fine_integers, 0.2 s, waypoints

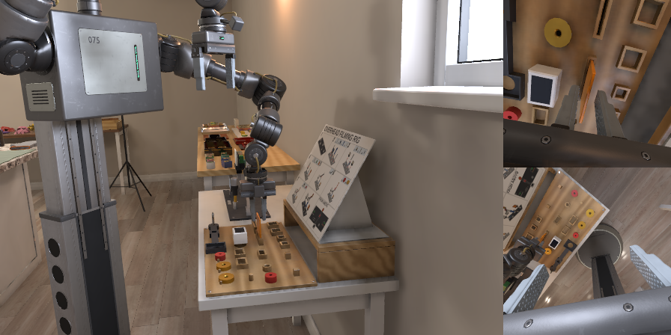R 456 28 508, 0 0 -100, 0 -100 0, 110. L 397 288 83, 0 0 -100, 77 64 0, 23. Base. Camera 1091 -810 512, -53 82 -20, 84 54 -4
45623,2791,50828,31411,2,-8,11000,39748,28805,8281,-13367,-28393,-56,2260,0,0,0

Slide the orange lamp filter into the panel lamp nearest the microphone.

45580,2747,50840,31414,10,-9,11000,39732,28766,11132,-13363,-28399,-53,0,-34,3,6
